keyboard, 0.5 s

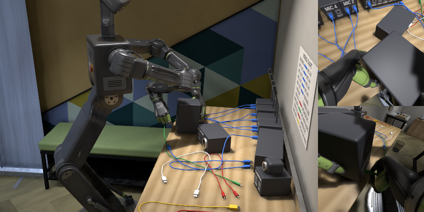R 62 767 1785, 41 91 0, 4 -2 -100, 0, tips 15 44 104, 19 50 107, 6 45 61, -10 43 56, -22 42 51. L 169 728 1814, -53 79 -32, -84 -44 33, 72, tips 16 -4 125, 24 -92 125, 6 -90 125, -10 -40 66, -21 -39 60. Base. Camera 794, 0 35 94, 100 0 0

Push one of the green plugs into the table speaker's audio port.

R> a4 f2 q1 L> d5 r1 x18 index 0 2 0
